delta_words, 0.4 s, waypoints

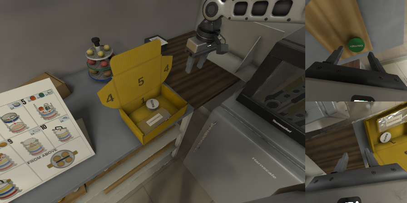R 164 327 450, -6 100 7, -86 -2 -52, 50. L -772 441 -101, -20 98 2, -11 0 -99, 76. Base. Head -10 50. Camera 519, 0 77 64, 100 0 0

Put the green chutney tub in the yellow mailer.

R down 1 near 1 L left 1 down 4 away 2 tipaway 0 B500500500
